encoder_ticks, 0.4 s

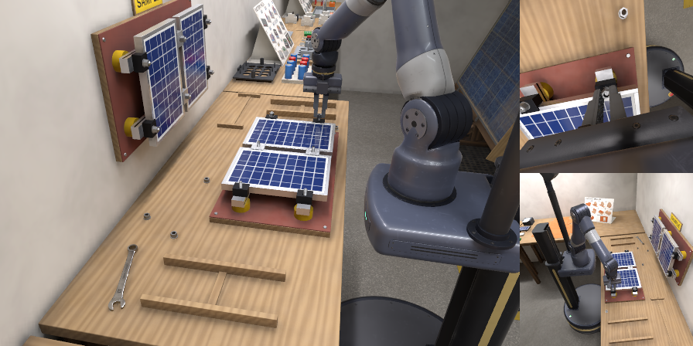R joints 52 35 95 0 50 -147, 322 -331 100, 0 0 -100, -100 -9 0, 12. Torso joints 533. Base. Camera 258 873 604, 17 -84 -52, -98 -21 1
2637,2446,3132,2052,2613,377,12,533,0,0,2048

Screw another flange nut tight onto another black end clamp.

2637,2452,3133,2051,2606,442,0,532,0,0,2048
